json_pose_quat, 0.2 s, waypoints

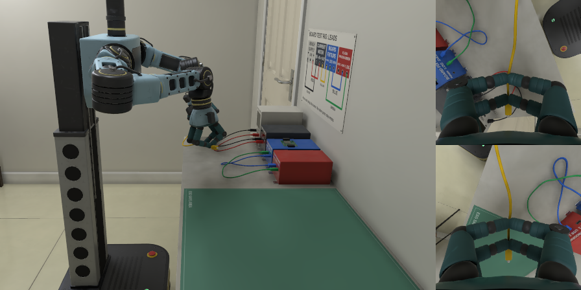R 363 -284 114, 15 -2 -99, 85 52 11, 0, tips 19 -4 109, 19 7 109, -19 6 108, -19 -6 108. L 366 -8 113, 26 -21 -94, -81 49 -33, 0, tips 19 5 109, 19 -6 109, -19 -6 108, -19 6 108. Base. Camera 304 -1386 509, 8 94 -33, 100 -7 3
{"right": {"position": [0.363, -0.284, 0.114], "rotation": [0.071, 0.490, 0.868, 0.026], "gripper": 0.000, "thumb": [0.019, -0.004, 0.109], "index": [0.019, 0.007, 0.109], "middle": [-0.019, 0.006, 0.108], "ring": [-0.019, -0.006, 0.108]}, "left": {"position": [0.366, -0.008, 0.113], "rotation": [0.063, -0.482, 0.860, -0.157], "gripper": 0.000, "thumb": [0.019, 0.005, 0.109], "index": [0.019, -0.006, 0.109], "middle": [-0.019, -0.006, 0.108], "ring": [-0.019, 0.006, 0.108]}, "base": [0.000, 0.000, 0.000]}

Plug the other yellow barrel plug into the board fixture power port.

{"right": {"position": [0.363, -0.284, 0.113], "thumb": [0.019, 0.008, 0.098], "index": [0.019, -0.012, 0.090], "middle": [-0.019, -0.010, 0.092], "ring": [-0.019, 0.011, 0.092]}, "left": {"thumb": [0.019, -0.008, 0.097], "index": [0.019, 0.013, 0.090], "middle": [-0.019, 0.010, 0.092], "ring": [-0.019, -0.010, 0.092]}}
